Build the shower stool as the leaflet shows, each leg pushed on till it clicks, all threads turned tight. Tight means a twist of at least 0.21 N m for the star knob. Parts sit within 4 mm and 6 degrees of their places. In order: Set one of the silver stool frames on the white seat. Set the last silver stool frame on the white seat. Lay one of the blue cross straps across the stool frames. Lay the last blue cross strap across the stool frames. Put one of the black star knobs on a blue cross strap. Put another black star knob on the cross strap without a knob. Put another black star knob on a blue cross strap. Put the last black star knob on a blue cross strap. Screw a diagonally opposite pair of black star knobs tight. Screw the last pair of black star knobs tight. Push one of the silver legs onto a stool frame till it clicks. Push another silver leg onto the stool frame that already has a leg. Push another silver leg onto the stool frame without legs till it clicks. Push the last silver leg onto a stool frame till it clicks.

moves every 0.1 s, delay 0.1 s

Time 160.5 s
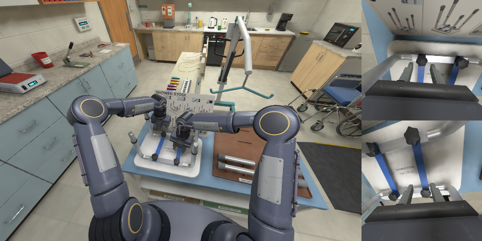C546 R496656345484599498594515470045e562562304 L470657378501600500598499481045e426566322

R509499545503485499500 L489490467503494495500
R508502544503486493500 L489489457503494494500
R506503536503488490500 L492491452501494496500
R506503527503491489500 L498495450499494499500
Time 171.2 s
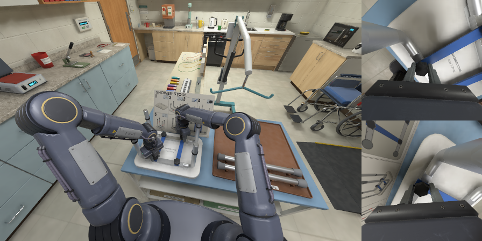C546 R502668372500600500542500409040e549579317 L461668338500600500578500562031e423550303

R500500499500445500500 L500500499500555500500
R500500499500444500500e506508504 L500500499500557500500
R501499499500444500500 L500500499500558501500
R500499499500444500500 L499500499500556500500
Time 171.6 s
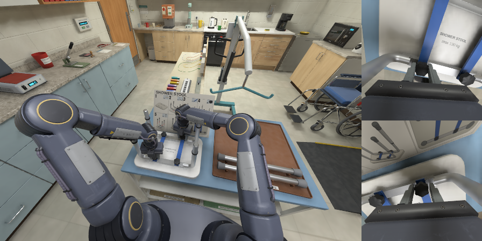C546 R502668372500600499594500467040e552582318 L461668338500600500599500487031e419552303

R500500499500443500500 L499500499500557500500
R501500499500444500500 L499500499500556501500
R500499499500445501500 L500500499500556500500
R500499499500443501500 L500500499500557500500e486512503
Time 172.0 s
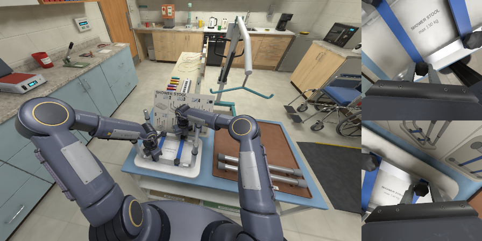C546 R502668372500600500582500557040e556587320 L461668338500600500548500412031e414556305

R500499499500444500500 L499500499501556500500
R501500499500444500500 L499500500500556500500
R501499499500444500500 L500500500500556500500
R500499499500444500500 L500500500501556500500
